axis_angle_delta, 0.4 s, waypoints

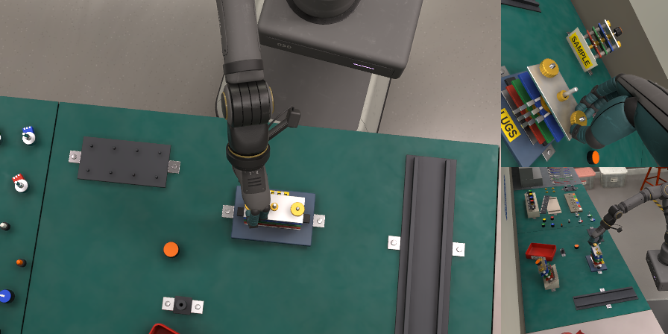R 510 -12 111, 8 -10 -99, 91 41 3, 15, tips 11 28 103, 18 55 105, 4 56 104. Base. Camera 703 50 1344, -20 -6 -98, -27 96 -1

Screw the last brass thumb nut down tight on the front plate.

position: -0.3 -0.1 0.1; rotation: 0.00 0.00 -1.00 32.1; gripper: 0.0; thumb: 0.5 2.2 -0.9; index: -0.1 -1.7 -0.7; middle: 0.0 -1.1 -0.3
base: 0.0 0.0 0.0
